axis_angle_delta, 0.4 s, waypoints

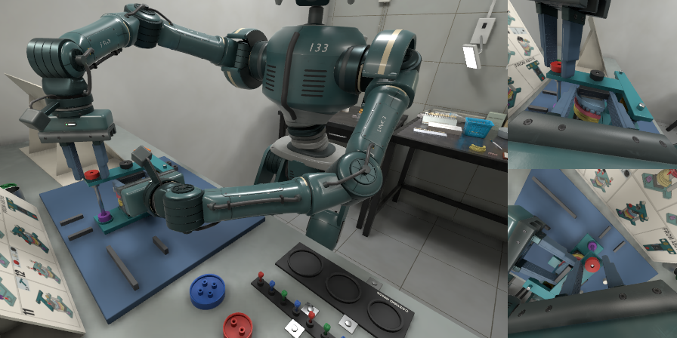R 584 -183 998, 0 0 -100, 75 -66 0, 36. L 523 -145 965, -13 -98 -17, -99 13 -1, 56. Base. Camera 759 342 1249, -72 -52 -46, -60 80 3

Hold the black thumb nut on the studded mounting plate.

right position: -0.5 0.1 2.2; rotation: 0.00 0.00 1.00 11.1
left position: 0.0 0.0 0.0
base: 0.0 0.0 0.0
